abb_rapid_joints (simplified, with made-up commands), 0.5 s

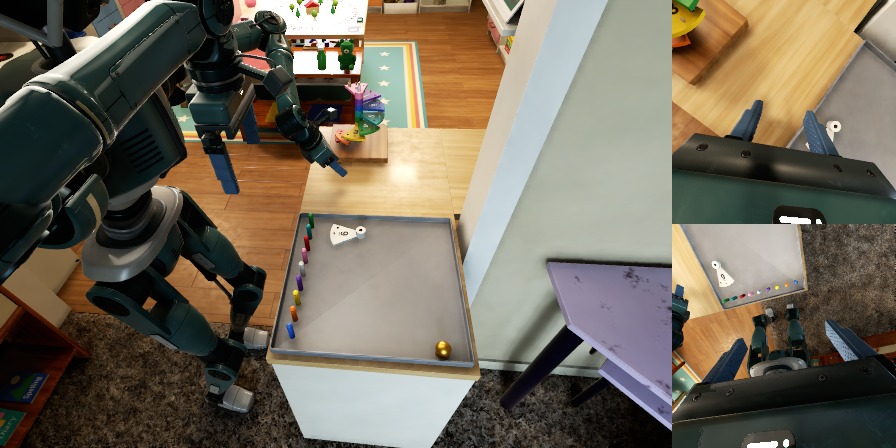R joints 129 38 -93 114 -53 97 -103, 332 -120 469, 0 0 -100, 0 -100 0, 110. L joints 82 57 -112 126 -145 79 109, 428 271 154, 49 26 -83, 45 -89 -1, 57. Torso joints 455. Base. Camera 531 -546 801, -10 67 -74, 99 10 -4
T_ROB_R: MoveAbsJ [129.0,38.2,-93.1,113.9,-53.4,96.8,-102.9], v10, fine, tool0;
T_ROB_R: g_MoveTo 110.0;
T_ROB_L: MoveAbsJ [81.9,57.4,-112.1,126.4,-145.3,79.3,109.3], v10, fine, tool0;
T_ROB_L: g_MoveTo 57.5;
Set_torso [455.3];
Set_base [0.0,0.0,0.0];

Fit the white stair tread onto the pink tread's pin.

T_ROB_R: MoveAbsJ [129.0,38.2,-93.0,113.9,-53.3,96.8,-102.9], v10, fine, tool0;
T_ROB_L: MoveAbsJ [73.7,29.0,-105.1,102.9,-135.7,89.8,126.7], v300, fine, tool0;
T_ROB_L: g_MoveTo 60.5;
Set_base [0.0,-0.1,0.0];
